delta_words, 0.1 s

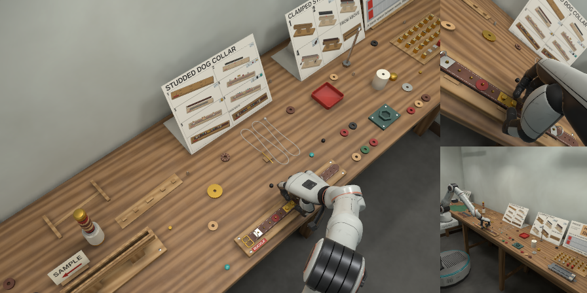R 253 1335 606, -4 100 6, -64 -7 76, 11, tips 24 43 155, 25 89 157, 9 61 105, -14 57 94, -30 55 84. Base. Camera 1361, 0 85 53, 100 0 0

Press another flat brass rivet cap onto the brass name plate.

R up 5 away 1 tipaway 0 close 4t500503499i500499500m500501500r500500500l500501501 B500500500
